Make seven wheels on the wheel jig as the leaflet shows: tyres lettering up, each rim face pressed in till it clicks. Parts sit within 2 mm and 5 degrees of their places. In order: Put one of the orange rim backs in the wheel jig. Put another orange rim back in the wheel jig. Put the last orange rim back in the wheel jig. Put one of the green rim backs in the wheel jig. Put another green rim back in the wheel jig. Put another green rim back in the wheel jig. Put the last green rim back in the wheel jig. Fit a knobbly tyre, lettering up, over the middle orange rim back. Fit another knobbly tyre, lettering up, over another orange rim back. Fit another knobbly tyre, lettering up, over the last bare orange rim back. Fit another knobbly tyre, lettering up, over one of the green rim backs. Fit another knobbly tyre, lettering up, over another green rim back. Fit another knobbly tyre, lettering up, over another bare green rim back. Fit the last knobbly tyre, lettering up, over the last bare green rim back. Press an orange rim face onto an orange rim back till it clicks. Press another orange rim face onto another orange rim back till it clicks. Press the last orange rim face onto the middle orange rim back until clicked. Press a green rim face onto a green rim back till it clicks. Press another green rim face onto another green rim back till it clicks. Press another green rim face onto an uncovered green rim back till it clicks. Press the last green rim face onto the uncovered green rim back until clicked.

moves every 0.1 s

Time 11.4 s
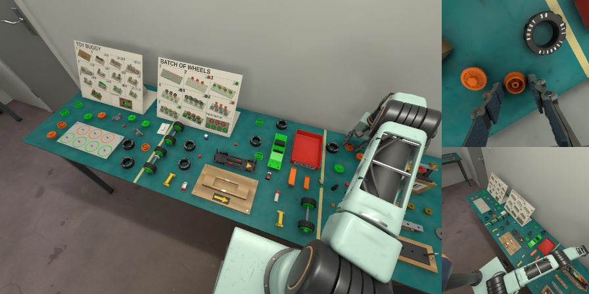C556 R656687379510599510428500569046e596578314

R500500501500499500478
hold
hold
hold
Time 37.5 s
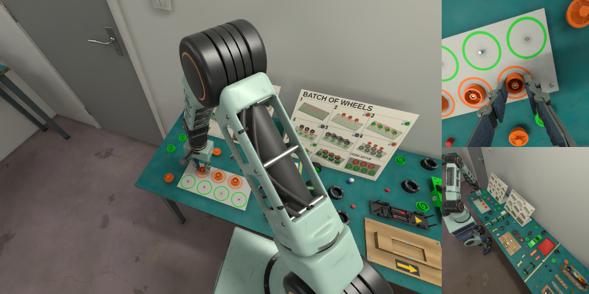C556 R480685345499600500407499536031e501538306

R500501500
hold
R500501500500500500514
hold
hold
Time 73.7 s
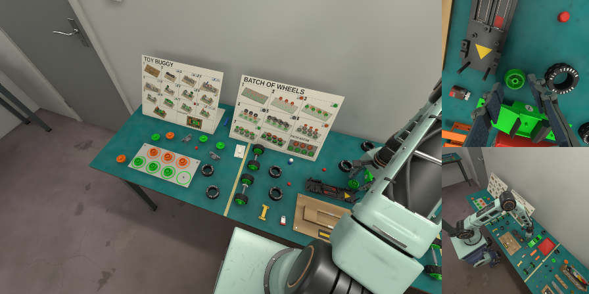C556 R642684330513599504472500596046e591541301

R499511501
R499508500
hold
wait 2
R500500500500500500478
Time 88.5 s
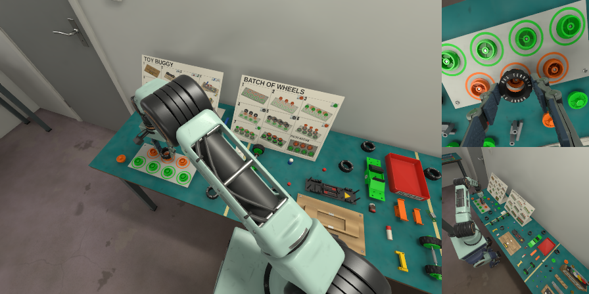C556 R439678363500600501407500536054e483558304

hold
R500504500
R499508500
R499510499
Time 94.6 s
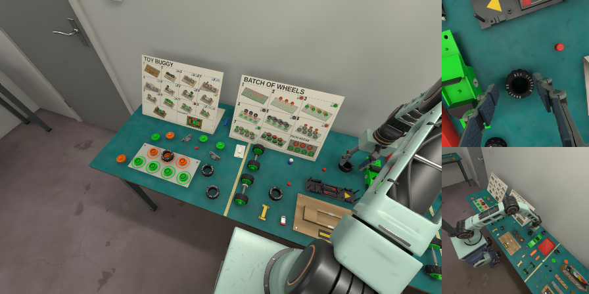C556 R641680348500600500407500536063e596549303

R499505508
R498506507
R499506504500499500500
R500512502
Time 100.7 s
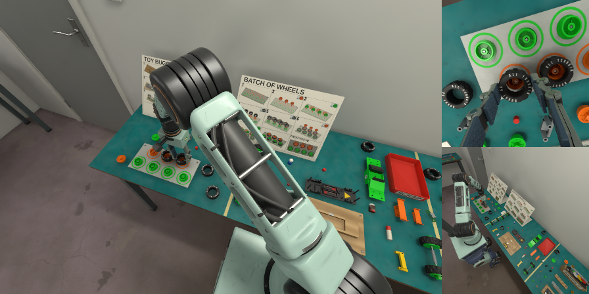C556 R457680356500600500407500536054e489547304

R500508500
R500509500
R500509500
R500507500
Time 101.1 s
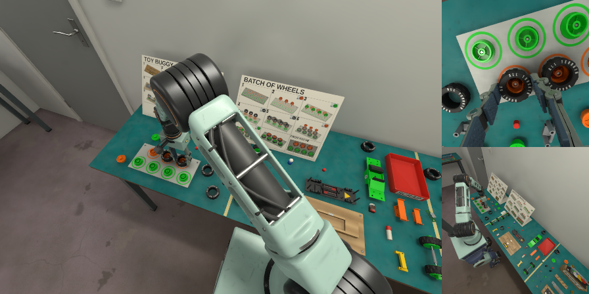C556 R457684356500600500407500536054e489549305

hold
hold
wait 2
R500501500500500500510
R500501500500500500509
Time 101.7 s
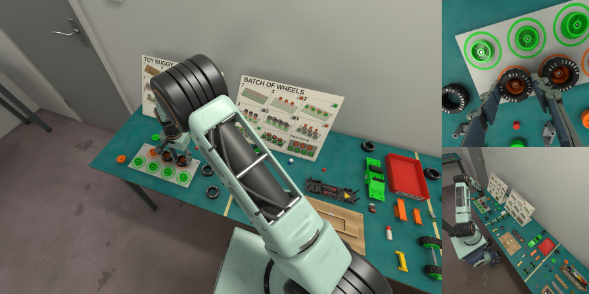C556 R457684356500600500407500536057e489550305

hold
hold
R500498500
R500494500
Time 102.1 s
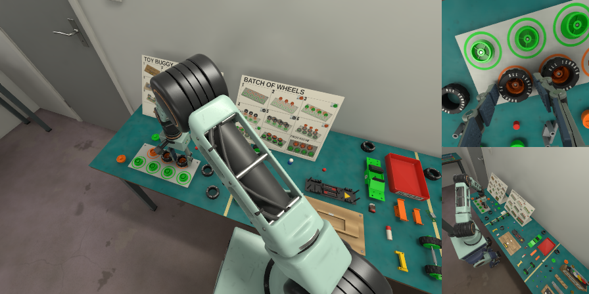C556 R457684356500600500407500536063e489550305

R501489500500501500500e499493494
R502484499500504500500
R508484496501508499500
R518487493502513498500
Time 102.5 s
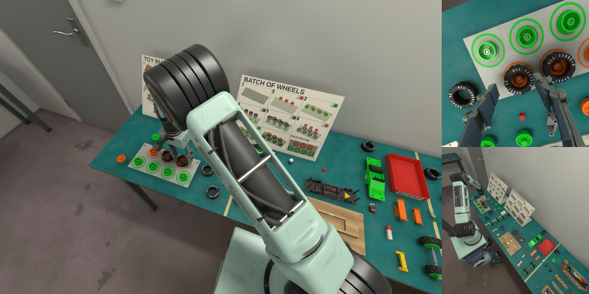C556 R460677355501600501410500544063e489545302

R524492491502517497500
R527496490502518497500
R527499489502517497500
R528500489502517498500
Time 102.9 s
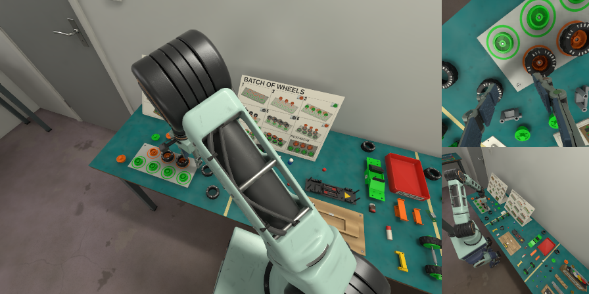C556 R471676351505600504425501566063e489538297

R527502489502517498500
R527503489502517497500
R524506490501517497500
R520508492501517497500
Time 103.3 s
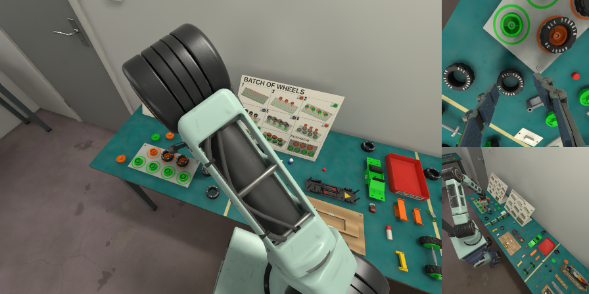C556 R483677346509599505445501583063e488536294

R514509495502515497500
R506508497502513498500
R502506499501509499500
R501503500500504499500
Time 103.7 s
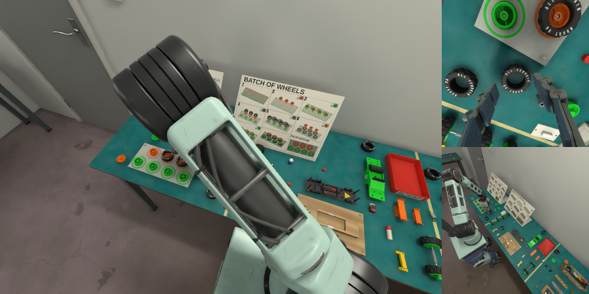C556 R485680345513599505460500592063e485538292

R500500500
hold
hold
R501505501500499500503
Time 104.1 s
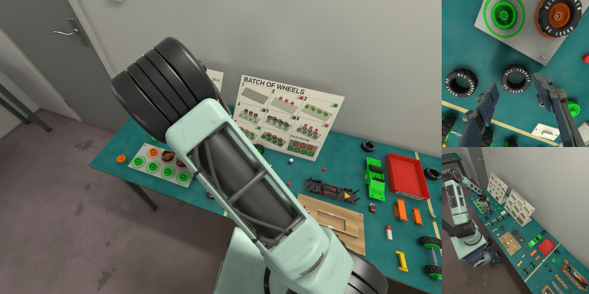C556 R485680345513599505459501591063e484538292

R501510502501499501500
R501514502
R500515500500500500500
R500510500
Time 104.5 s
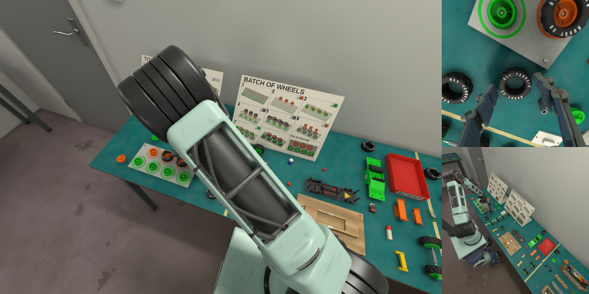C556 R486686346513599506459500591066e484542295

R500504500
hold
hold
R500500500500500500480
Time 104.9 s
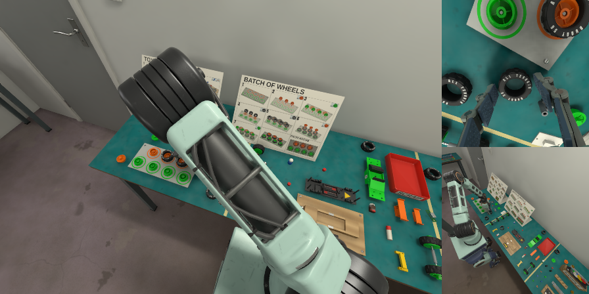C556 R486687346513599506459500591066e484543295

hold
hold
hold
hold
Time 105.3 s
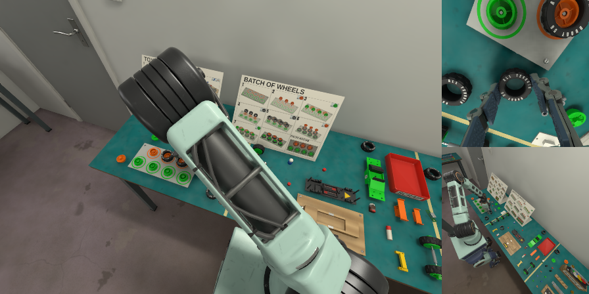C556 R486687346513599506459500591054e484543295

hold
R500496500
R500491500500500500490
R496483501500496500500
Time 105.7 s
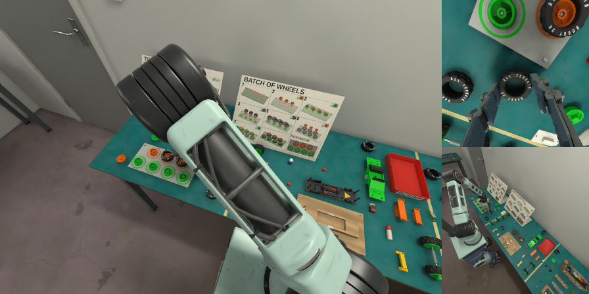C556 R486684346513599506458500591054e484541295

R489477504500491500500
R477477509500488500500
R464482514500487500500
R455489517500486500500
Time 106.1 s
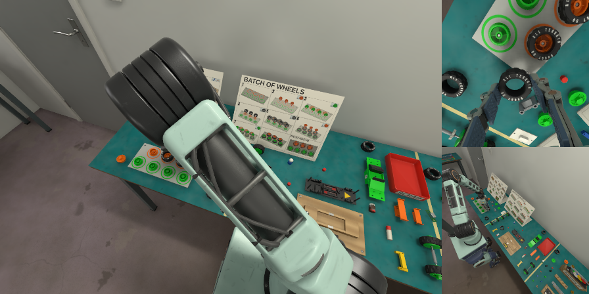C556 R473675351511599508443500582054e484538291

R452495517500486500500
R452499517500487500500
R453500518501487500500
R453500518501486501500
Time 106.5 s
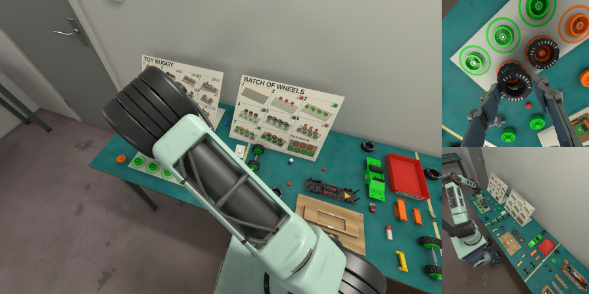C556 R452674358510599510427501568054e478547292

R453500517500486501500
R453500518500487501500
R453501518501487501500
R457503517501486501500
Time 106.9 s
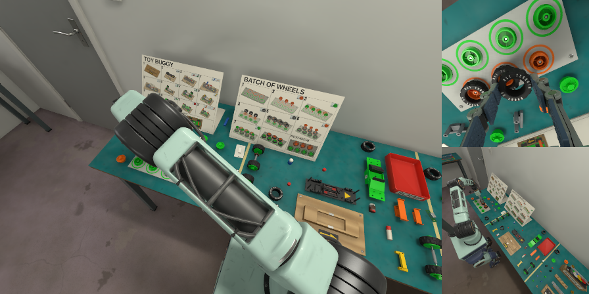C556 R432675366508599511414501552054e474561296

R463506514501486501500
R473508510500488501500
R484508506501490501500
R493506504501493501500
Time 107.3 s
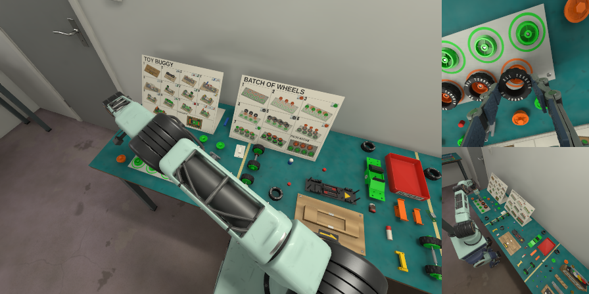C556 R422678370506599513407501536054e473575300

R497503502
R499501501500500501500
hold
hold
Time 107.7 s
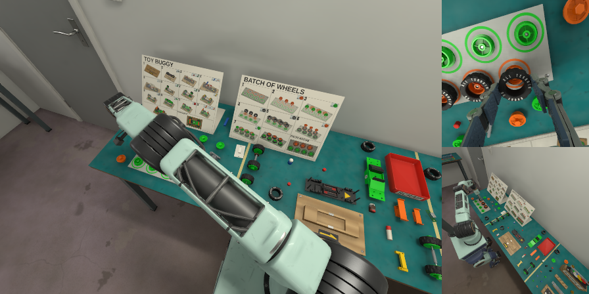C556 R421679370505599513407500536054e473576301

R499503498
R498506497
R498508498
R499508500
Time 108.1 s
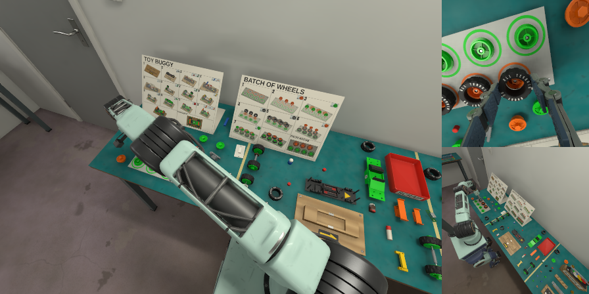C556 R421681369505599513407500536054e472577300

R500509500
R500508500
R500505500
hold
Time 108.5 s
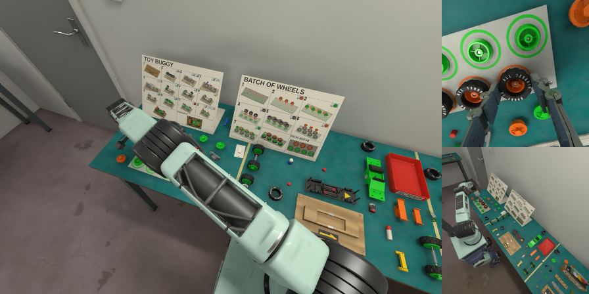C556 R421684369505599513407500536054e472580301

hold
R500501500500500500510
R500501500500500500509
hold
hold
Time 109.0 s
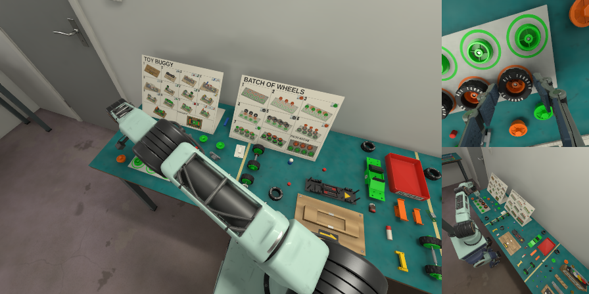C556 R421684369505599513407500536063e472580301

R500496500
R500489500
R503480500
R509473499
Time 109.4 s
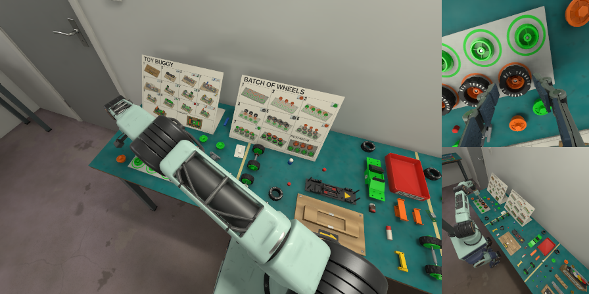C556 R422680369505599513407500536063e473575300

R521471498501501499500
R538476496501502499500
R549485495
R555492495500502499500
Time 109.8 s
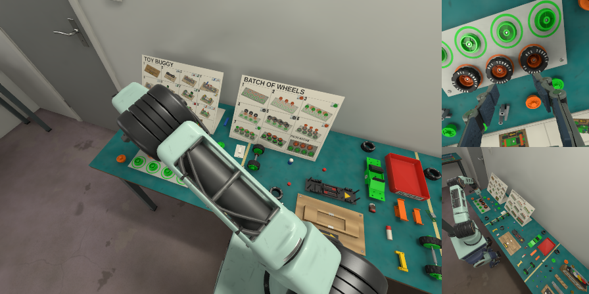C556 R436670368505599515407499537063e477555297

R555498495e515468494
R555500495501501498500e515473495
R554500495501502498500e518475498
R554500495e519478501
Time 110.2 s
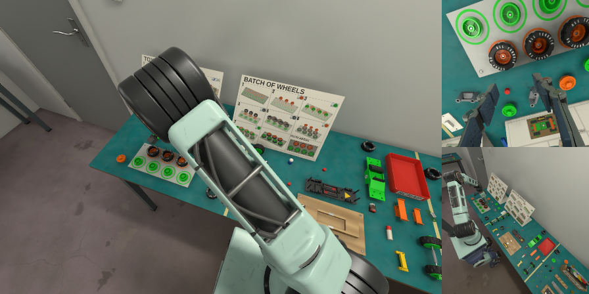C556 R460669366506598516408500539063e485541295

R555501495500502499500e520480502
R555501495501502499500
R555500495
R555500495501501499500
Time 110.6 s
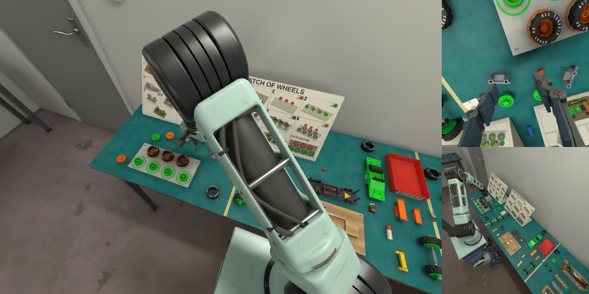C556 R484669363507598517409500541063e495533297

R554500495501502499500
R554500495500502498500
R555500495500502498500
R555500495501502499500
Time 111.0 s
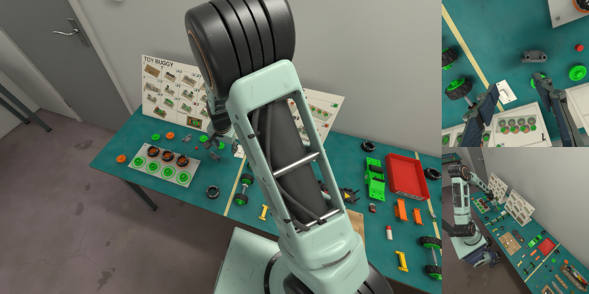C556 R508669361509598518410500543063e506527299

R555500495
R556500495501501499500
R555501495501502499500
R555500495
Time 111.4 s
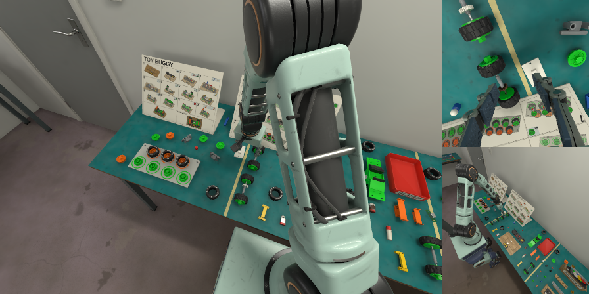C556 R532669359510598520411500545063e521524302

R556500495501502499500
R555500495
R554500495501501499500
R555500495501501499500
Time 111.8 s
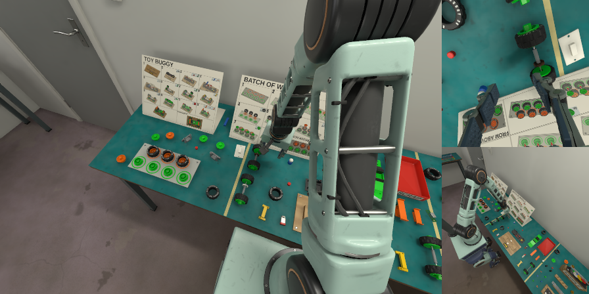C556 R556669357511597521412500547063e538522304

R555500494501502499500
R556500494501502499500
R555500495
R555500495501502499500
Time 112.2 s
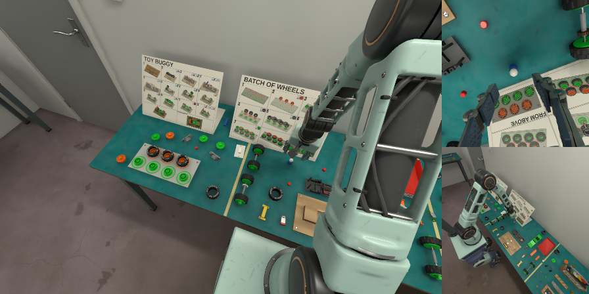C556 R580669354512597522413500549063e556522302

R555499495
R555499494501501499500
R556500494501502499500
R556500494501502499500
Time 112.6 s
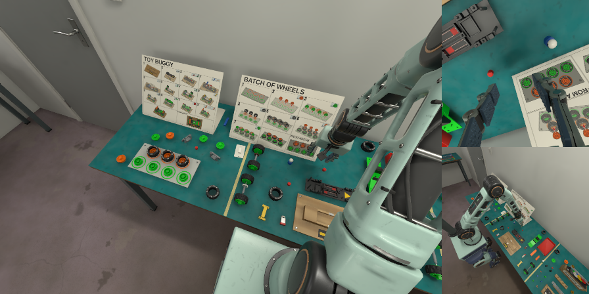C556 R604669352514596523414501551063e573525298

R554500495
R555499495501501499500
R555500494502502499500
R554500494
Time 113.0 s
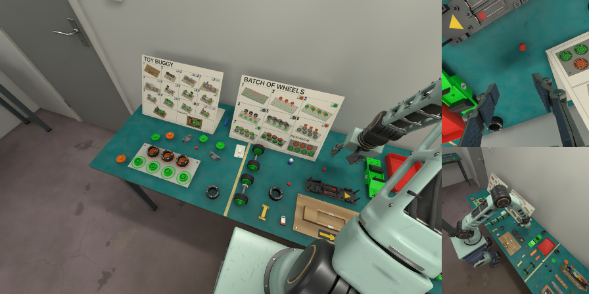C556 R628669349515596524415500553063e589529291

R554499495501501499500
R555499496501502499500
R554500500
R554500505502501499500
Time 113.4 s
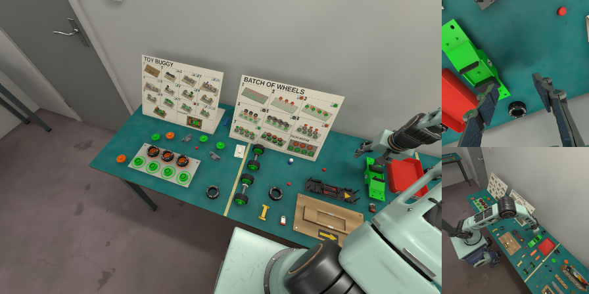C556 R652669348516596524416500555063e601537286

R551500516502502499500
R544499528
R534502539501501499500
R526506546502502498500
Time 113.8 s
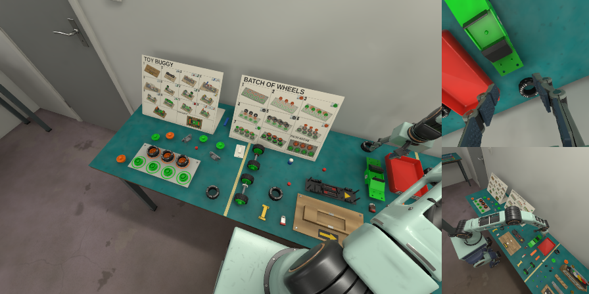C556 R672669359517595526417499556063e609552289

R518513543
R511521532502501498500
R506524519502502498500
R502520509
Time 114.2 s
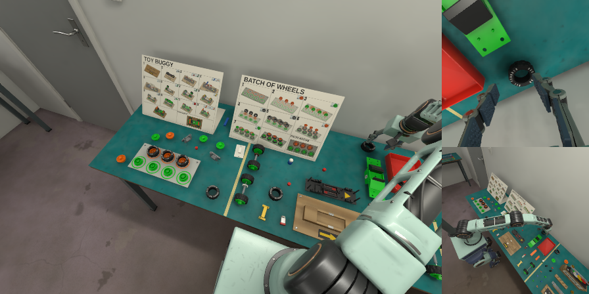C556 R677677373519595527419500558063e610570298

R500511504
hold
hold
R500500500
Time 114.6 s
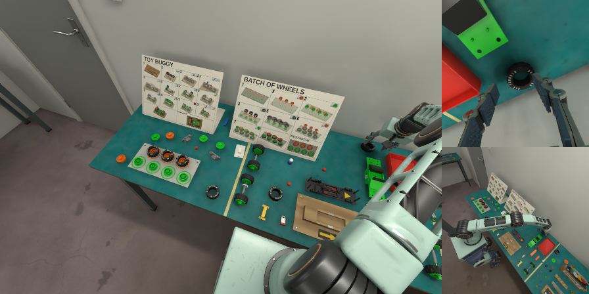C556 R678680374520594527419500559063e610572299

hold
R499502503500500500503
R498504509
R497506511
